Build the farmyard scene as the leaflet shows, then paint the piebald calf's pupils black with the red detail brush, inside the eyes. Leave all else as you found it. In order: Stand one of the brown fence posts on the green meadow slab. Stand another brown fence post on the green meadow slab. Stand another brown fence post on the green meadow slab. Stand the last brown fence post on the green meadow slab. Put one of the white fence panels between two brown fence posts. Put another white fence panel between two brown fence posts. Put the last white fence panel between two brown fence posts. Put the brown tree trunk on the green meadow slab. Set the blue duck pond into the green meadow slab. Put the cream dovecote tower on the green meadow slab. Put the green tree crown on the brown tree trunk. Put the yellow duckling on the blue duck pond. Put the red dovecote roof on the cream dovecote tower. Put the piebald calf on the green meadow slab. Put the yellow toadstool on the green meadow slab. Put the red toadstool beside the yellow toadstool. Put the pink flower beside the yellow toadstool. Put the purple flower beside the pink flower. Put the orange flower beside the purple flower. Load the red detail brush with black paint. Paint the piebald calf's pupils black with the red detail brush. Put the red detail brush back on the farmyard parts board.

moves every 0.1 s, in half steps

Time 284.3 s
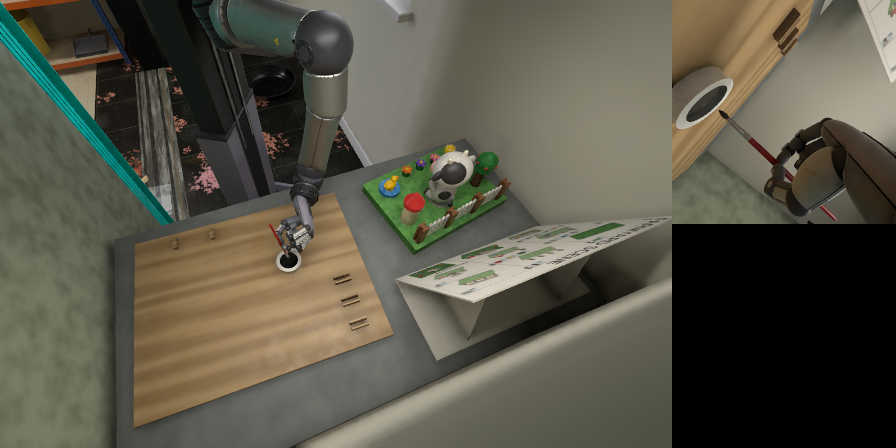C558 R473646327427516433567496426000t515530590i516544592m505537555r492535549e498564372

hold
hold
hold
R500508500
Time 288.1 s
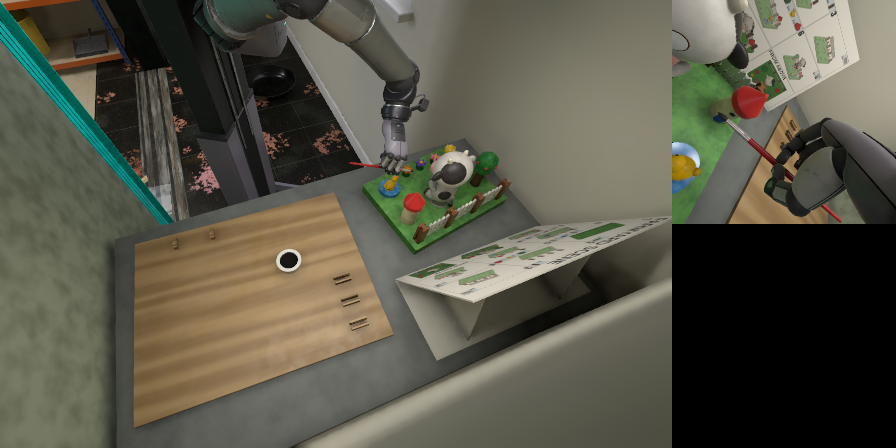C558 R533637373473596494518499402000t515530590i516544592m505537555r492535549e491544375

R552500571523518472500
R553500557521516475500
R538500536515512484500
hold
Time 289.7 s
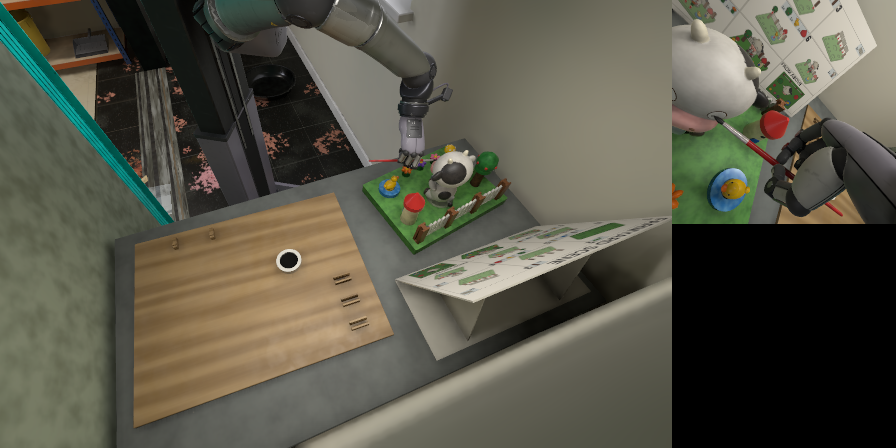C558 R546637379491599511506511401000t515530590i516544592m505537555r492535549e492546374

R494498498
R494498498
R497498498
hold
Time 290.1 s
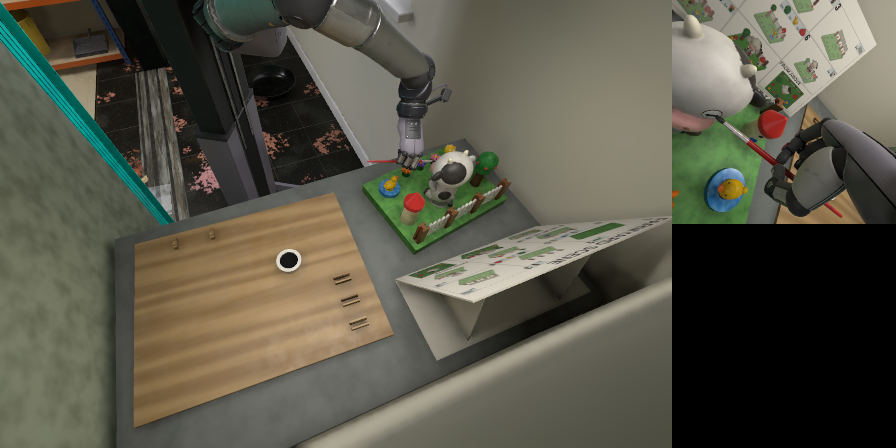C558 R545637379491599511506511401000t515530590i516544592m505537555r492535549e491546373

R499498504
R497496528
R494494548
R497494545
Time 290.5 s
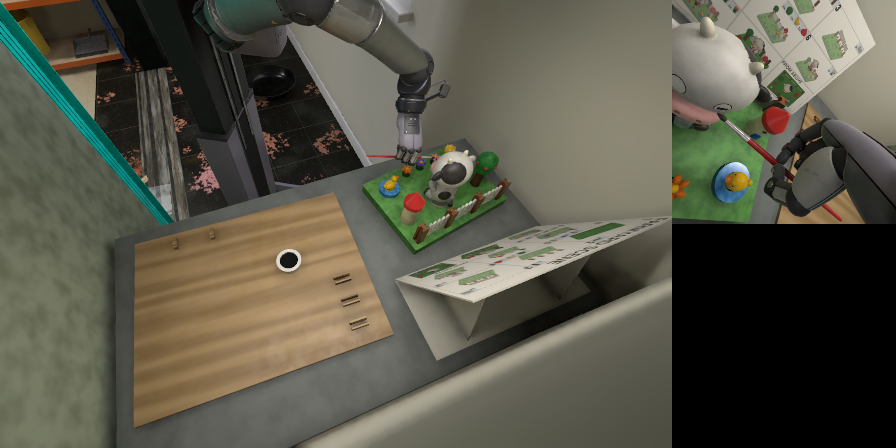C558 R545637382491599511506511401000t515530590i516544592m505537555r492535549e492545375

hold
R498498509
hold
hold
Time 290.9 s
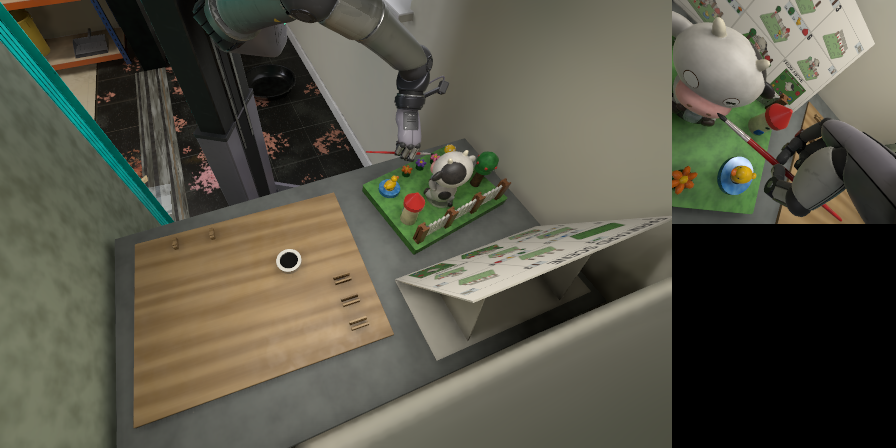C558 R544637385491599511506511401000t515530590i516544592m505537555r492535549e493545376

hold
R503500492
R506502482
R506504472
R503502472
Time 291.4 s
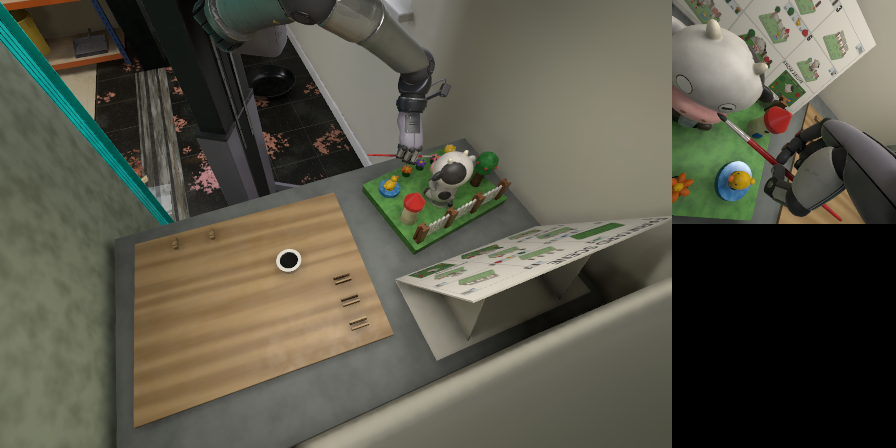C558 R545637382491599511506511401000t515530590i516544592m505537555r492535549e493546375

R502500481
hold
R500498497
R497498498
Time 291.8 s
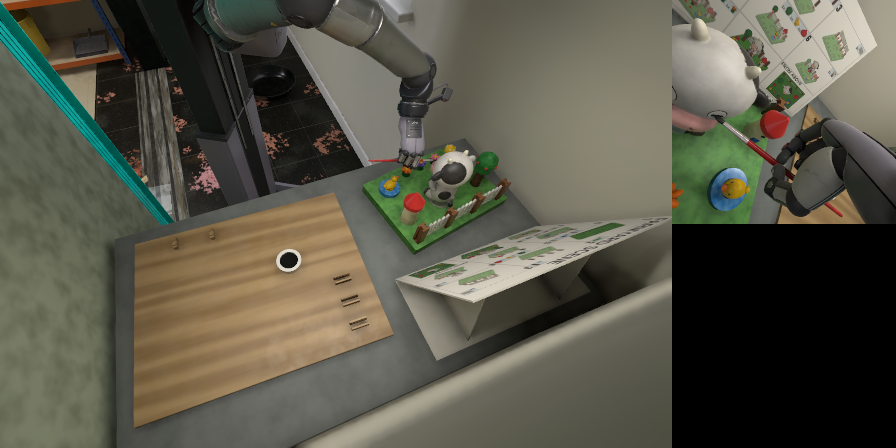C558 R546637380491599511506511401000t515530590i516544592m505537555r492535549e492546374

hold
R494500498
R495498496
hold
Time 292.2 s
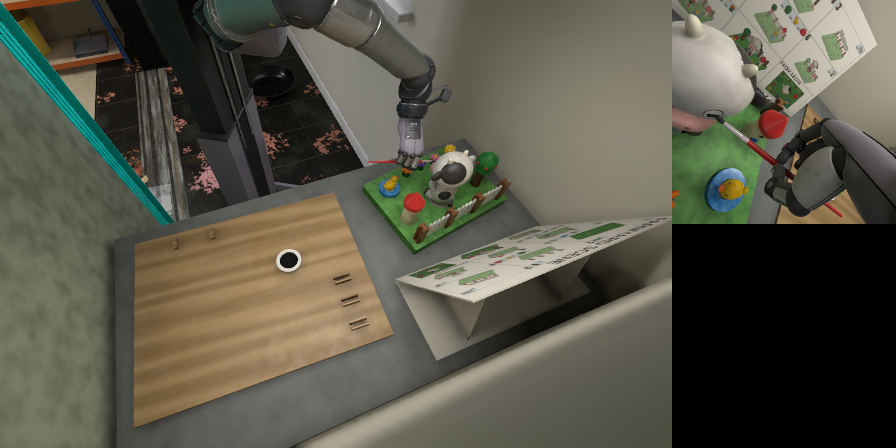C558 R545638379491599511506511401000t515530590i516544592m505537555r492535549e491546373

R498498499
R499498504
R497496528
R495494551
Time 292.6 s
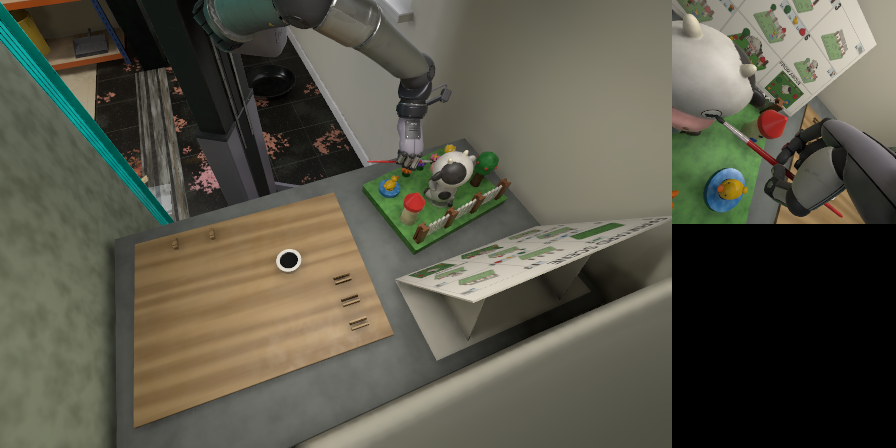C558 R545637379491599511506511401000t515530590i516544592m505537555r492535549e491546374

R495494546
R496496529
hold
hold
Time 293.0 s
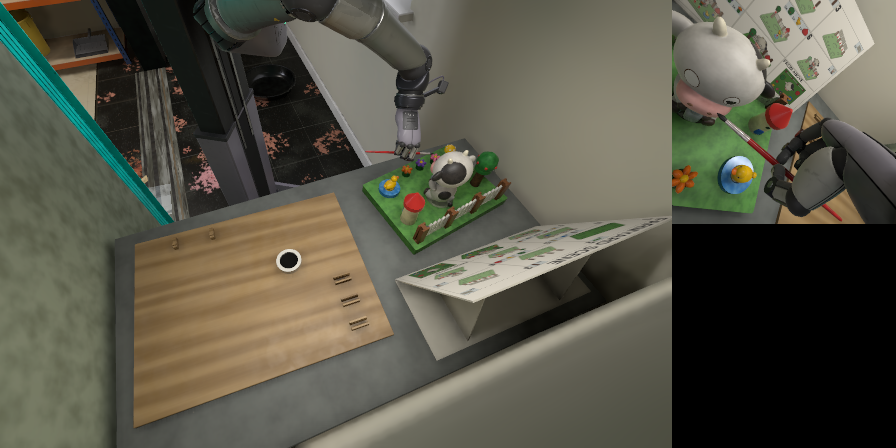C558 R544637385491599511506511401000t515530590i516544592m505537555r492535549e493545376

hold
hold
R506496489
R508494476
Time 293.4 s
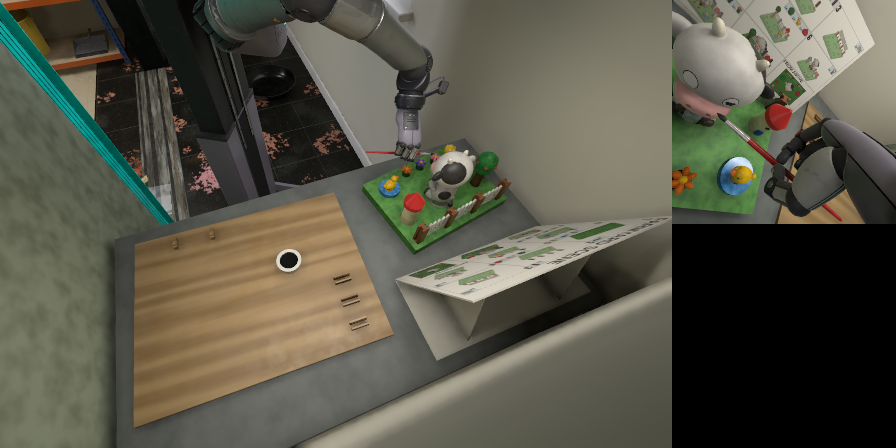C558 R545637384491599511506511401000t515530590i516544592m505537555r492535549e493545376

R508496469
R504498471
R502500481
hold
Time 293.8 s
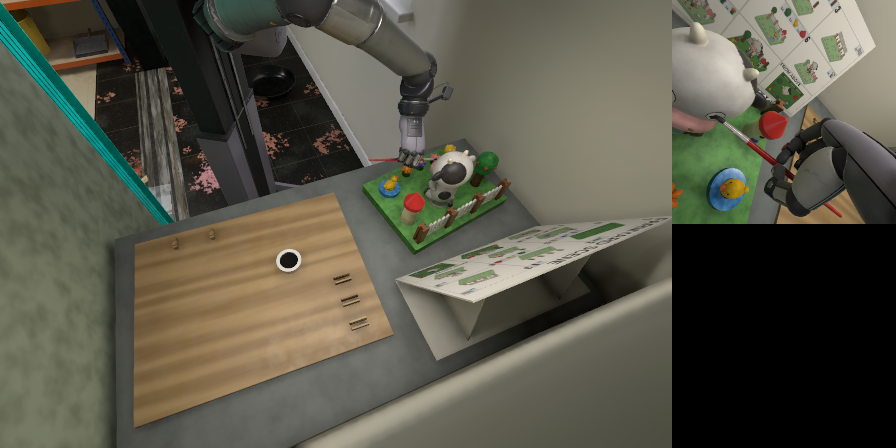C558 R546637379491599511506511401000t515530590i516544592m505537555r492535549e492546374

R498498496
R497498498
R497498498
R496500499t502504499m500501499r500501499
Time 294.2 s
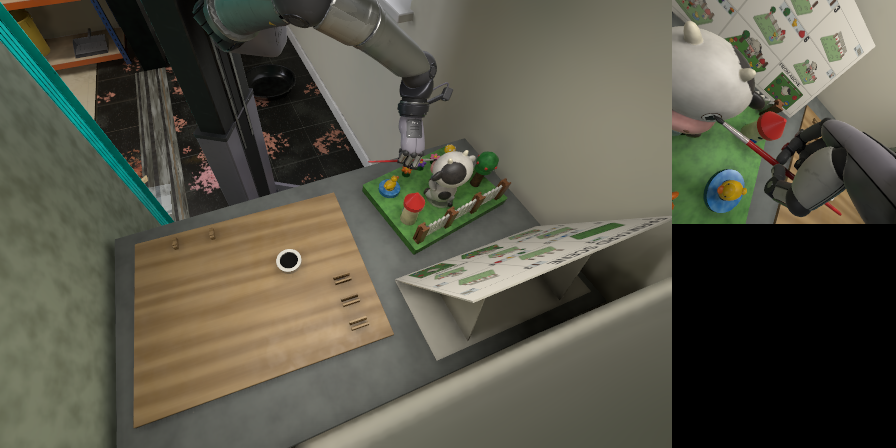C558 R545637378491599511506511401000t515530590i516544592m505537555r492535549e491546373

hold
R498498503
R497494528
R496492549
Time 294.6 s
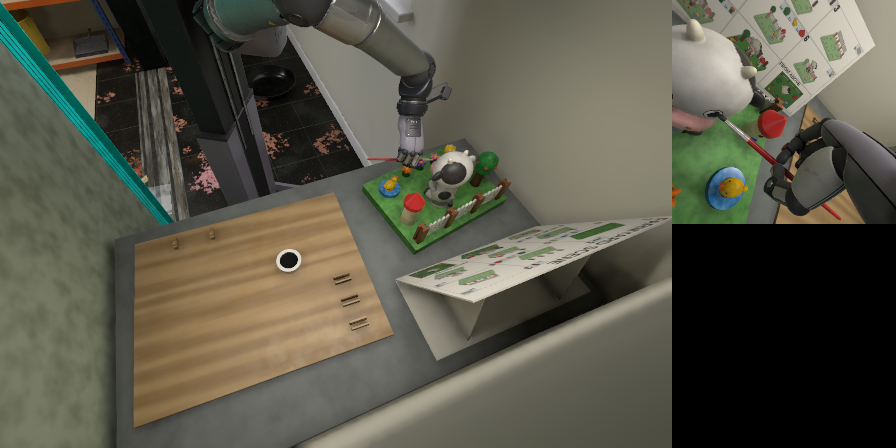C558 R545636381491599511506511401000t516530590i516544592m505538554r492536548e491546374

R497494548
hold
hold
hold
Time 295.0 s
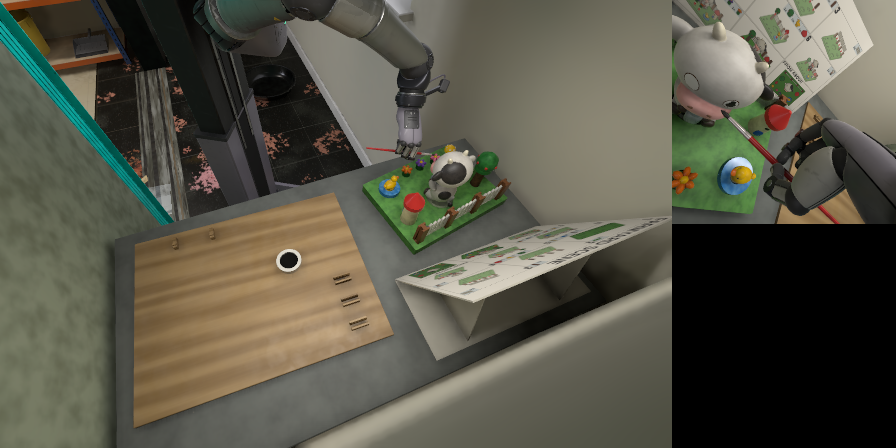C558 R545636385491599511506511401000t516530591i516544592m505538554r492536548e493545376

R499498502
hold
R500500500
R502502494
R501506486
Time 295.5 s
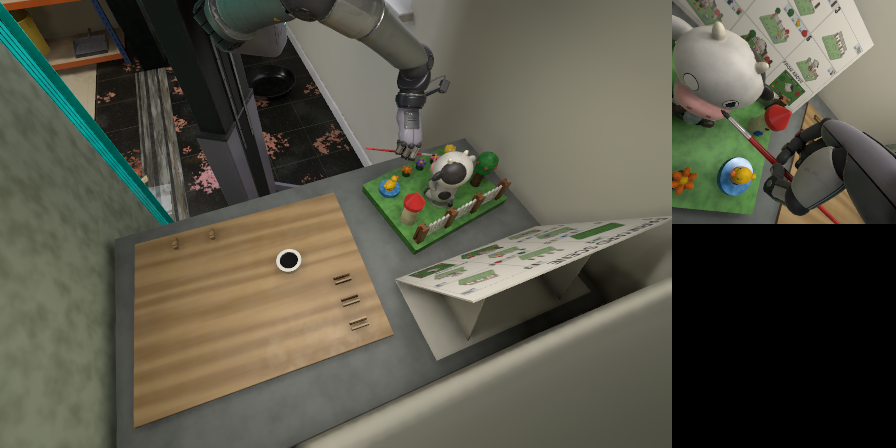C558 R545636385491599511506511401000t516530591i516544592m505538554r492536548e493545376

R501504478
R500502480
R500500487
R499498494
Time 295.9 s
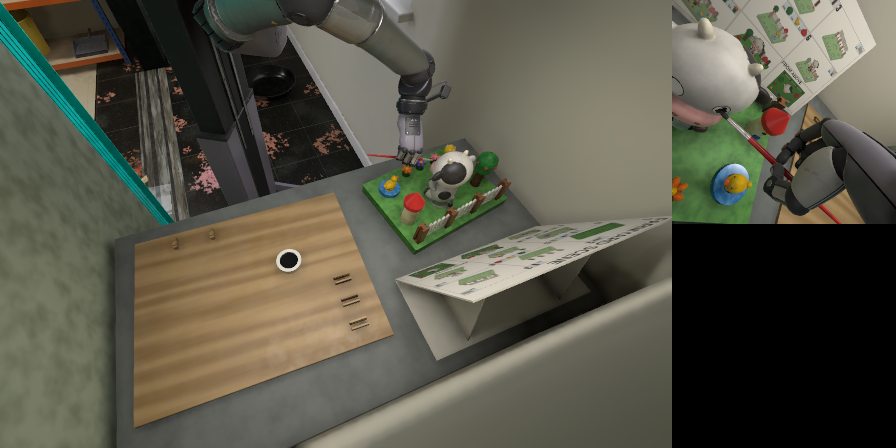C558 R545637381491599511506511401000t516530590i516544592m505538554r492536548e492546374

R498498496
R497498498
R495498496
hold
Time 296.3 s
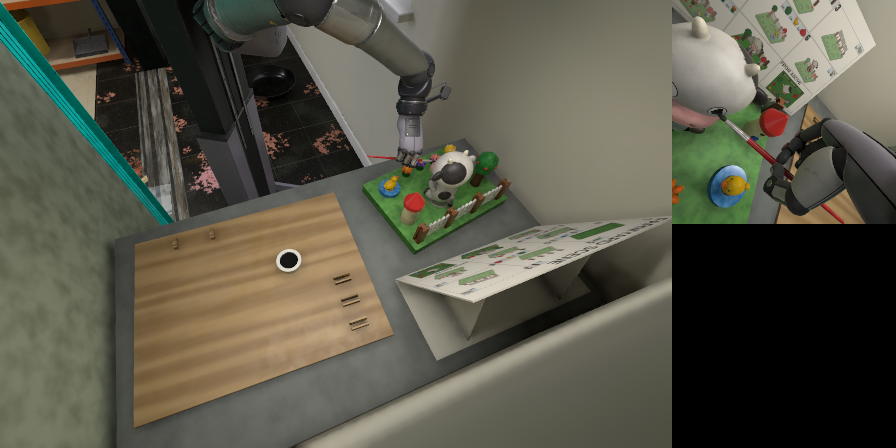C558 R545637380491599511506511401000t516530590i516544592m505538554r492536548e492546374

hold
R496498512
R496496532
R496494539
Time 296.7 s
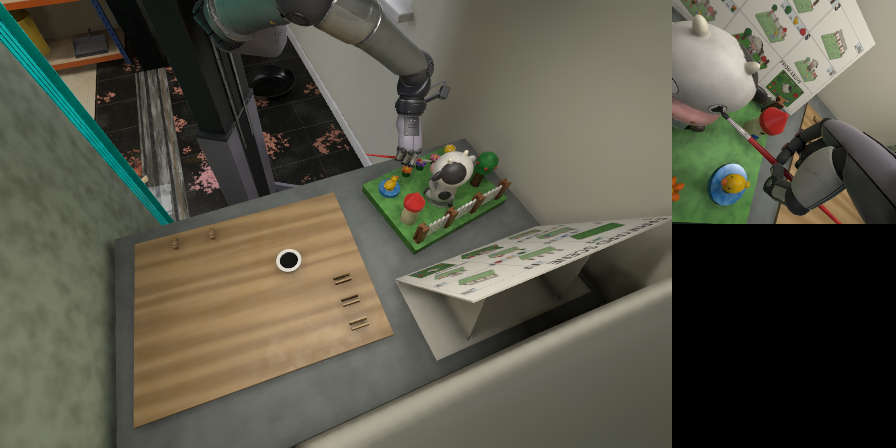C558 R544637381491599511506511401000t516530590i516544592m505538554r492536548e492545374

R497496530
hold
hold
hold
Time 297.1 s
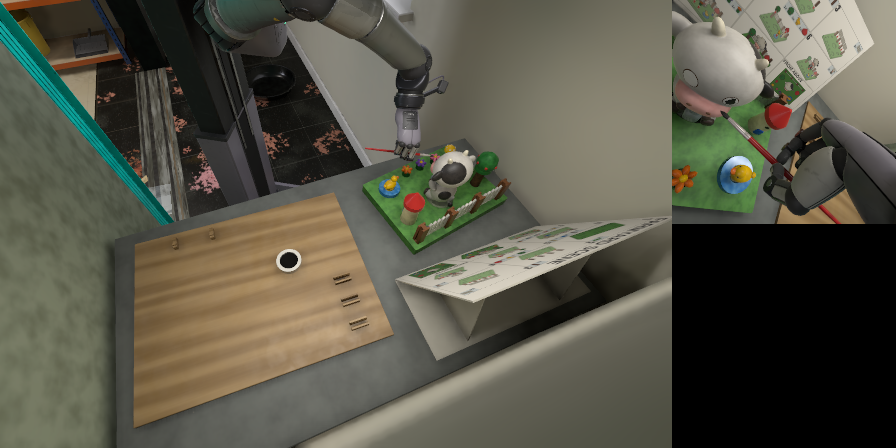C558 R544637385491599511506511401000t516530591i516544592m505538554r492536548e493545376

R504494495
R507492488
R508494479
R505498474
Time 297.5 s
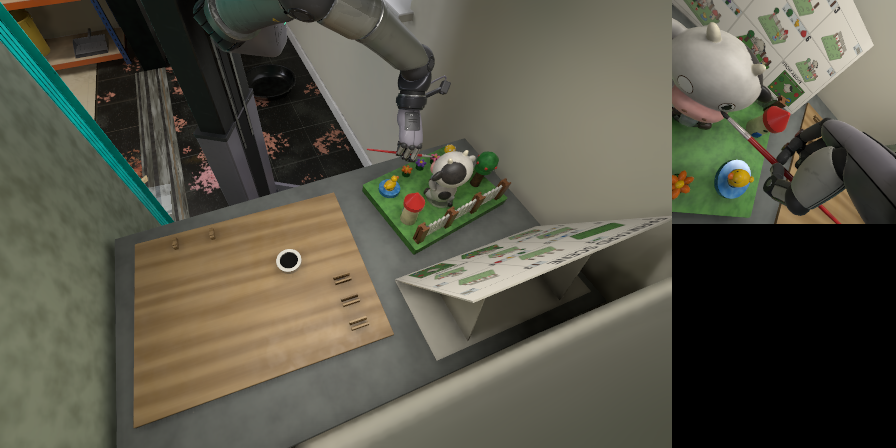C558 R545636383491599511506511401000t516530591i516544592m505538554r492536548e492545375

R503500480
hold
R500498497t499504498
hold
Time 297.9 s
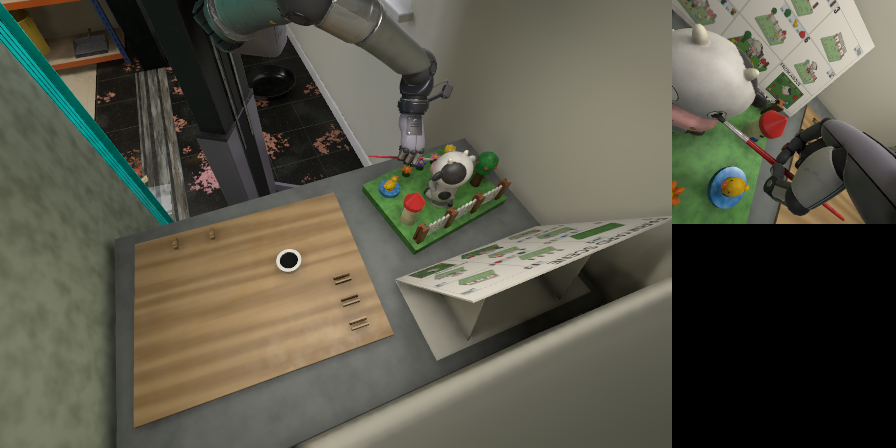C558 R545636380491599511506511401000t515530590i516544592m505538554r492536548e492545374

R497498500
R498498503
R498496523
R496494542
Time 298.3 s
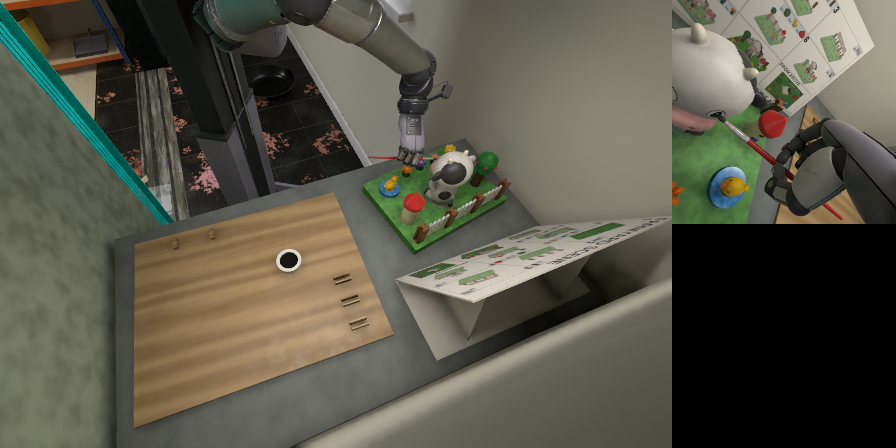C558 R545636381491599511506511401000t515530590i516544592m505538554r492536548e492545374

R495494541
R497496525
hold
hold
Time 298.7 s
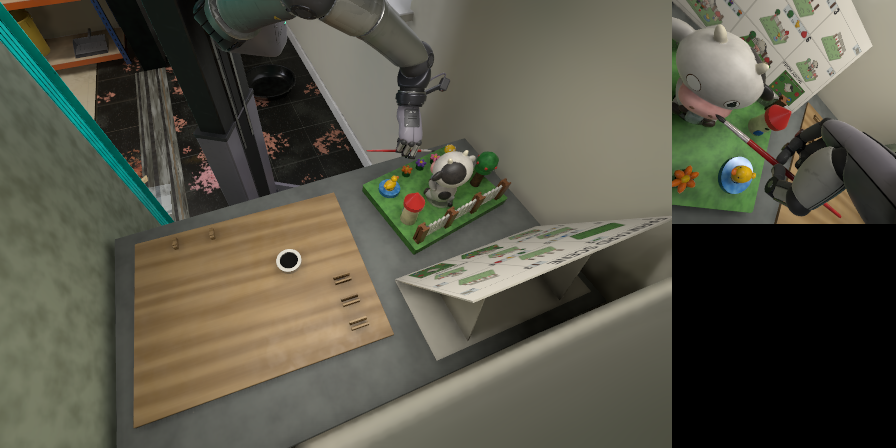C558 R545635386491599511506511401000t514530590i516544592m505538554r492536548e493544376

hold
R501508486
R503514470
R503516460
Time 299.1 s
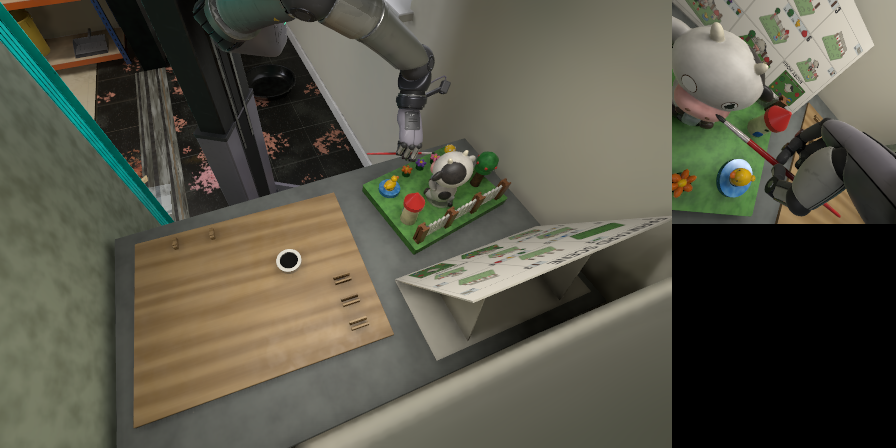C558 R545636384491599511506511401000t514530590i516544592m505538554r492536548e493545375

R501510461
R502502474
hold
R498498496
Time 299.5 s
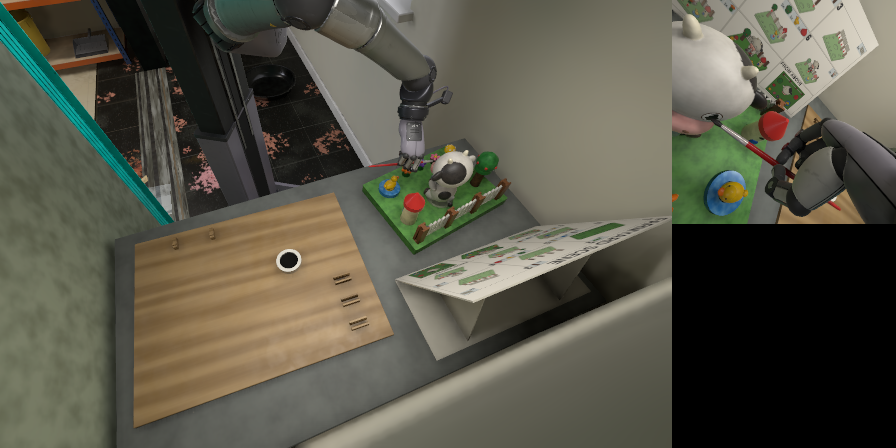C558 R546638378491599511506511401000t514530590i516544592m505538554r492536548e492546373

R497498498
hold
R496498505
R496496532t502504498
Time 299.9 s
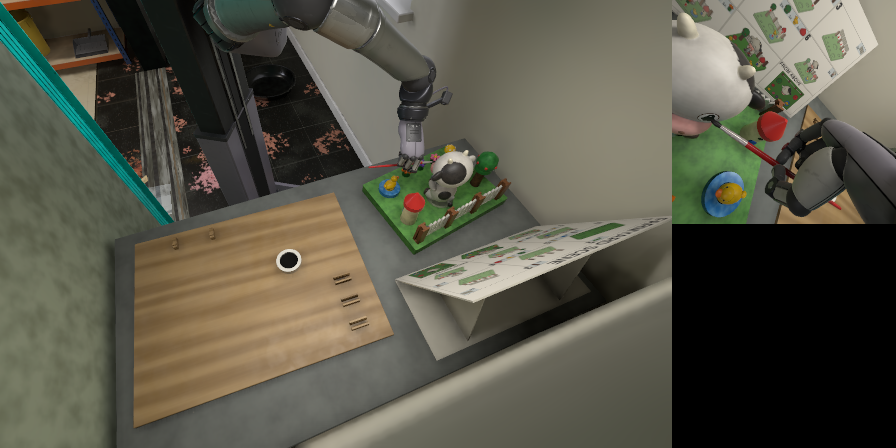C558 R545638377491599511506511401000t514530590i516544592m505538554r492536548e491546373

R496492559
R495492556
hold
hold
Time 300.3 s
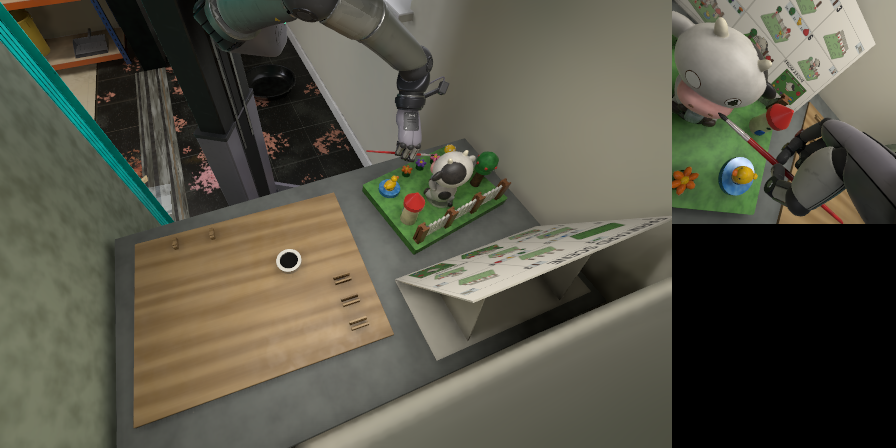C558 R545637385491599510506511401000t515530590i516544592m505538554r492536548e494545376

hold
hold
hold
R503494492
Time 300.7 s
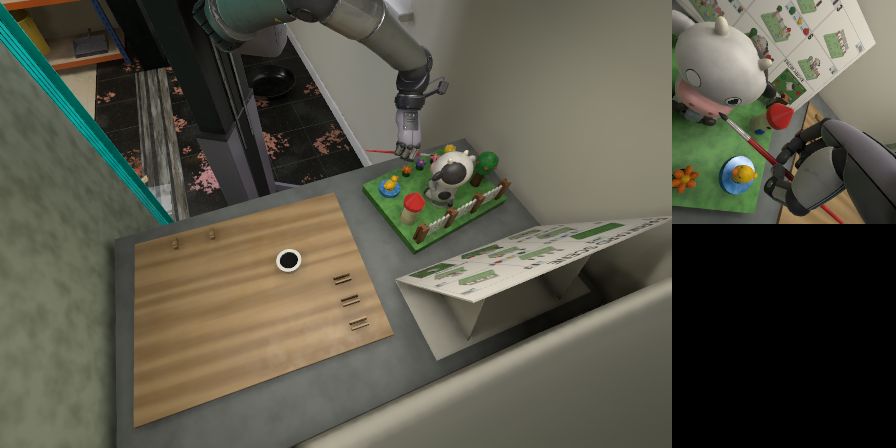C558 R545637385491599511506511401000t515530590i516544592m505538554r492536548e494545376

R505490479
R504492471
R501496471
R502498481
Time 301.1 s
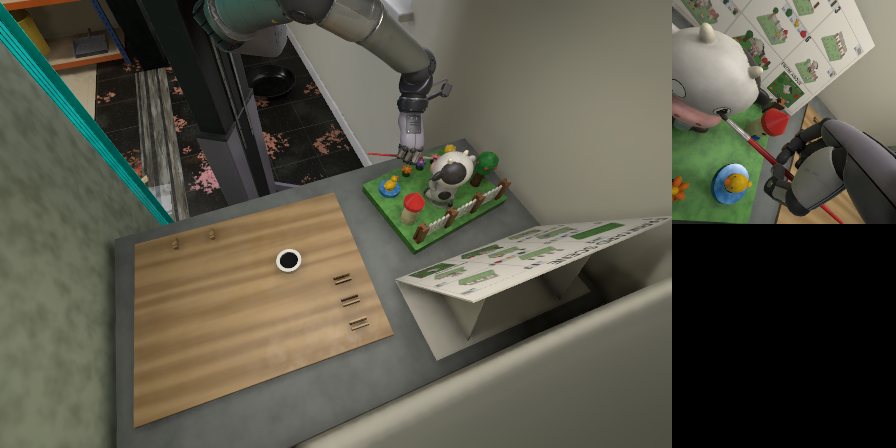C558 R545636381491599511506511401000t515530590i516544592m505538554r492536548e492545374

hold
R498498499
hold
R497500500
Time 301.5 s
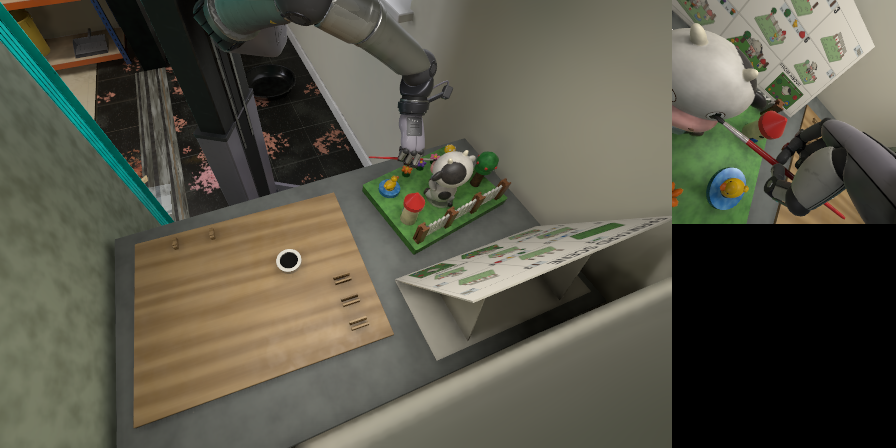C558 R545636380491599511506511401000t515530590i516544592m505538554r492536548e492545374

R499498504
R497496525
R497494545
R496494542
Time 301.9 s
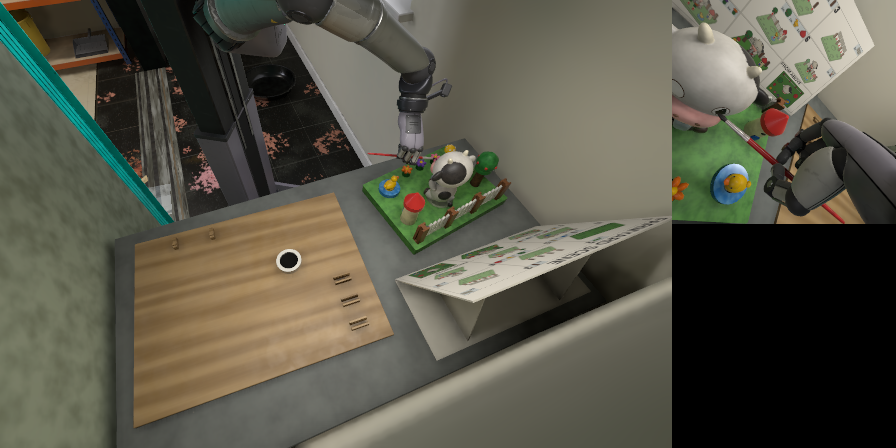C558 R545636381491599511506511401000t515530590i516544592m505538554r492536548e492545375

R498496526
hold
hold
hold
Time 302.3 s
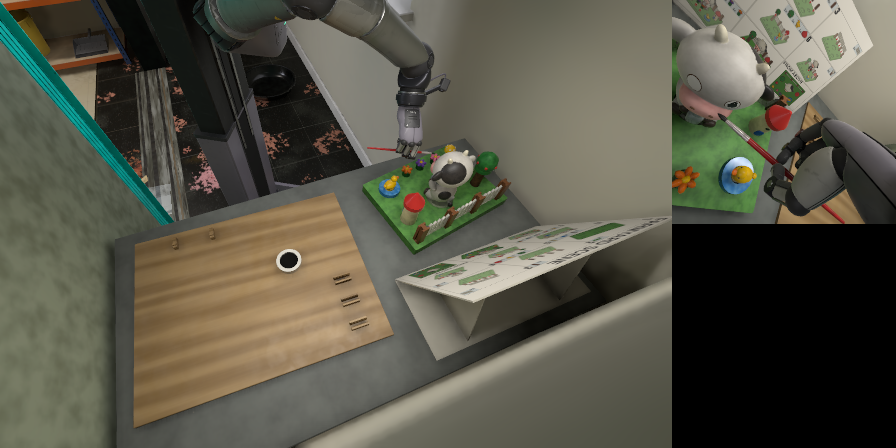C558 R545636386491599511506511401000t515530590i516544592m505538554r492536548e493544376

R500502490
R501504478
R501506468
R499504467
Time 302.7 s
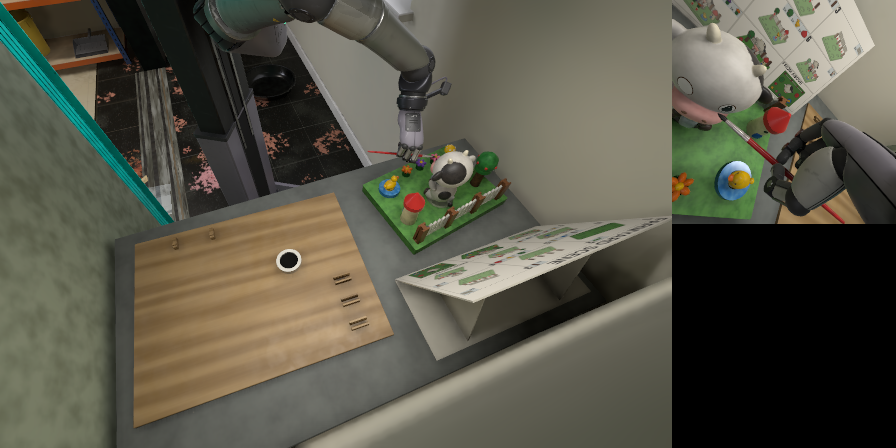C558 R545636382491599511506511401000t515530590i516544592m505538554r492536548e493545375

R499502477
R501500488
R500498497
R497498498
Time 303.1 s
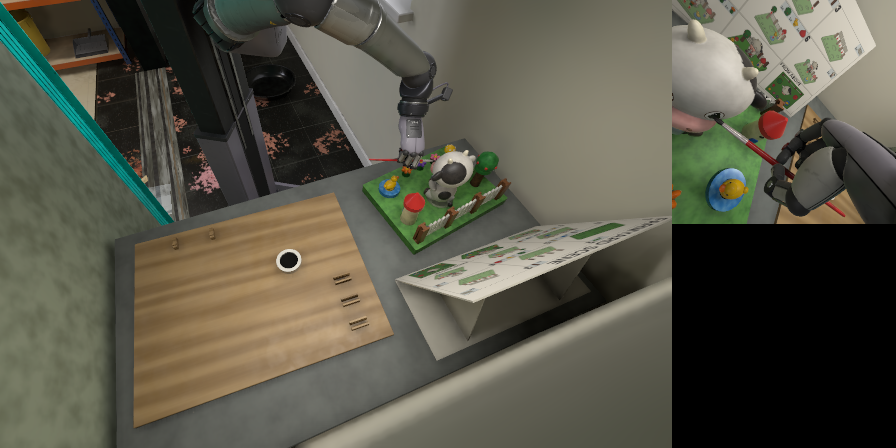C558 R545637379491599511506511401000t515530590i516544592m505538554r492536548e492546374

hold
R497498498
hold
R498498503
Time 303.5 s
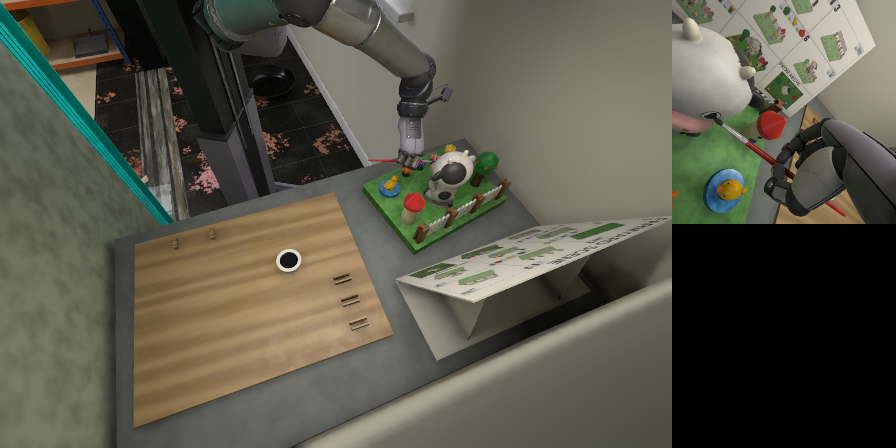C558 R545637379491599511506511401000t515530590i516544592m505538554r492536548e491546373

R497496528
R496494549
R495494546
hold
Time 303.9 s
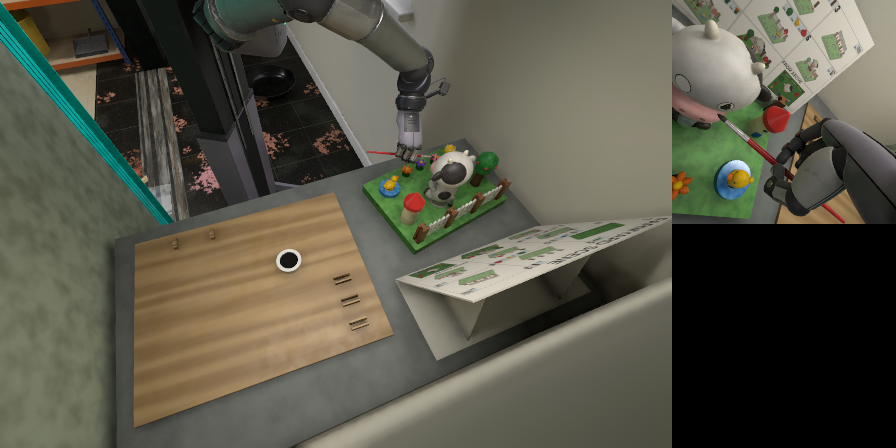C558 R545636384491599511506511401000t515530590i516544592m505538554r492536548e493545376

hold
hold
hold
hold
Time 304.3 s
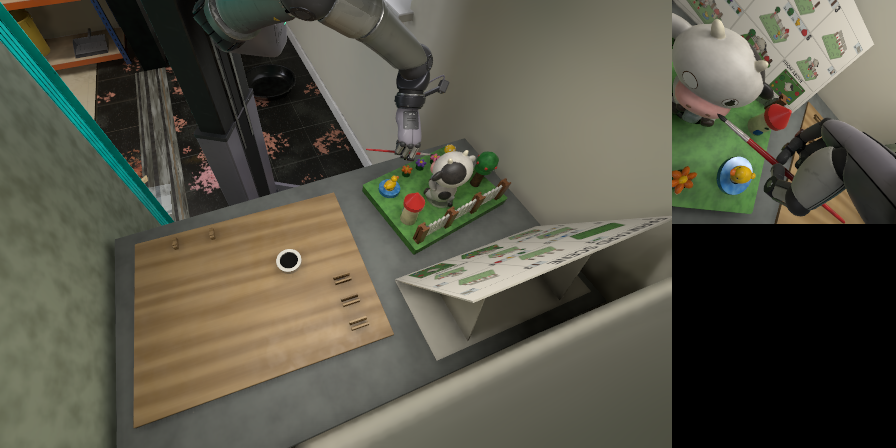C558 R544636385491599511506511401000t515530590i516544592m505538554r492536548e493545376

R503496492
R507494480
R508496469
R505498466
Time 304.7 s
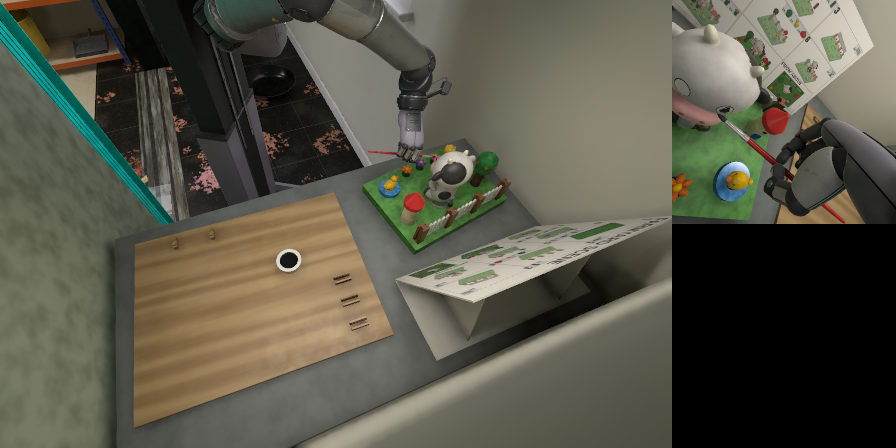C558 R545636383491599511506511401000t515530590i516544592m505538554r492536548e492545375

R502500477
R500498490
R498498496
R497498498
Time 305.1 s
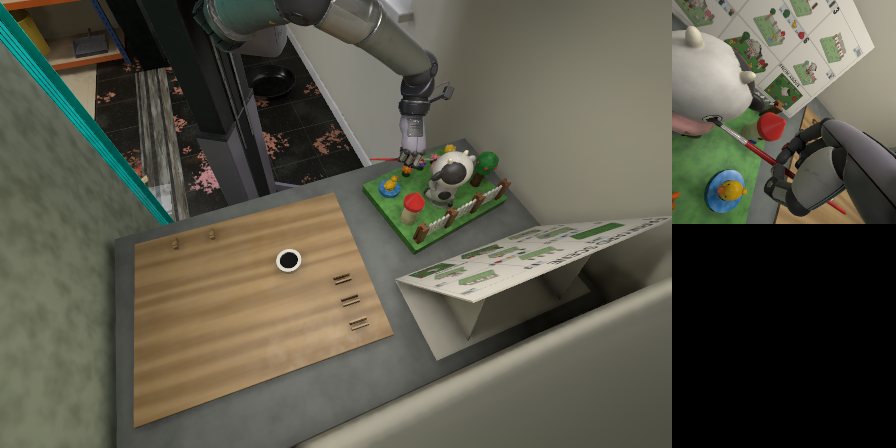C558 R546636379491599511506511401000t515530590i516544592m505538554r492536548e491545374

hold
R498498503
R496496529e505500504
R495492551
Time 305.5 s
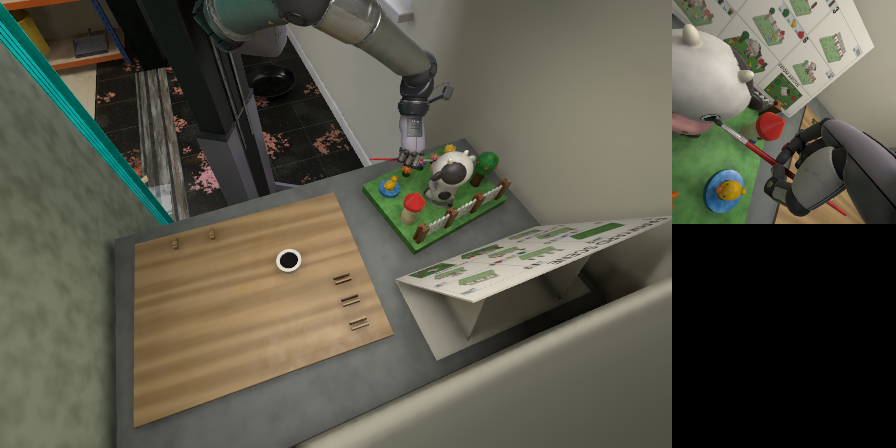C558 R545636379491599511506511401000t515530590i516544592m505538554r492536548e491545374

R496494549
hold
hold
hold
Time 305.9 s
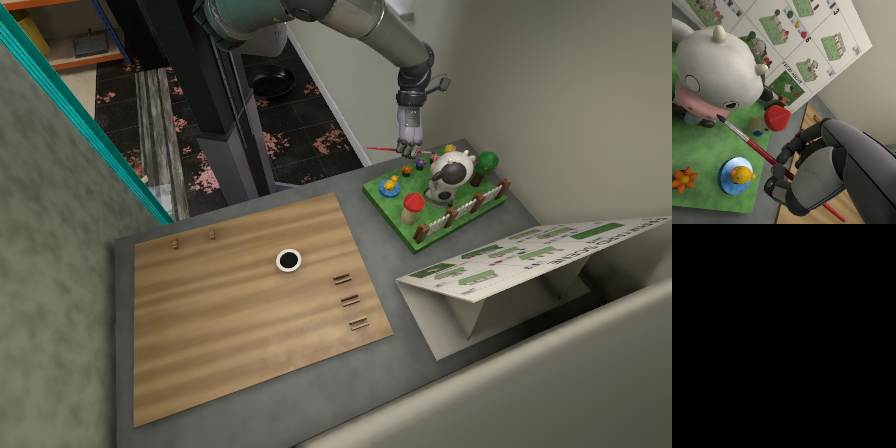C558 R545635385491599511506511401000t515530590i516544592m505538554r492536548e493545375

R499498502
hold
R501500496
R502504484
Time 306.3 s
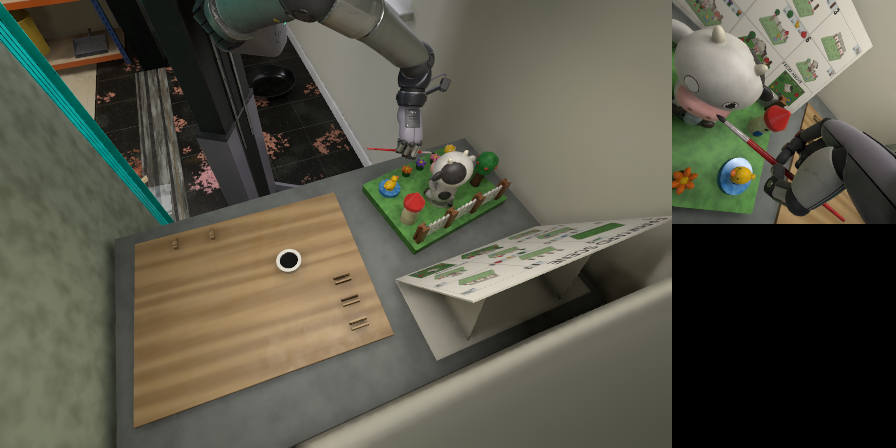C558 R545635385491599511506511401000t515530590i516544592m505538554r492536548e493545375

R502508474
R501506468
R501504476
R501500486
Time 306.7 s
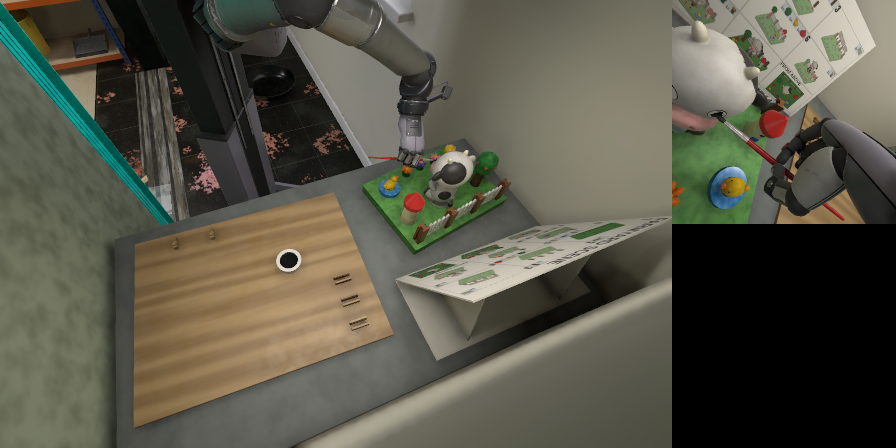C558 R545637380491599511506511401000t515530590i516544592m505538554r492536548e492546374

R499498494
R497498498
R497498498
hold
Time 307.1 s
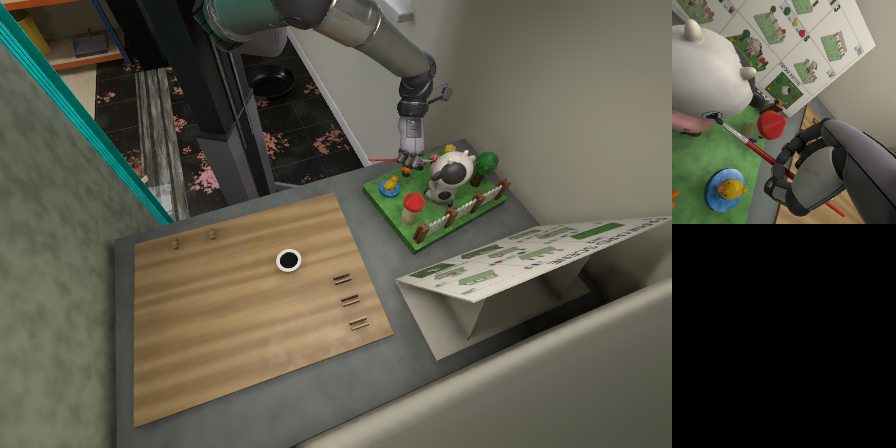C558 R545637379491599511506511401000t515530590i516544592m505538554r492536548e491546373

R498496513
R497494540
R495494551
R496496539
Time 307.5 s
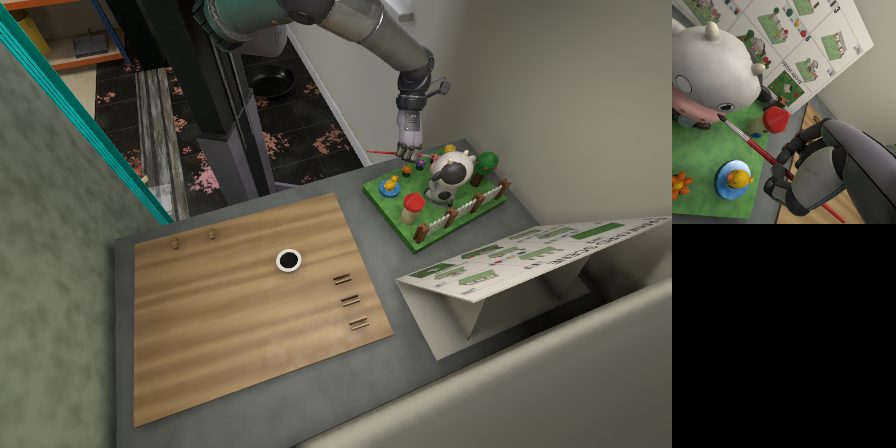C558 R545636383491599511506511401000t515530590i516544592m505538554r492536548e492545375

hold
hold
hold
R482482487495494506500
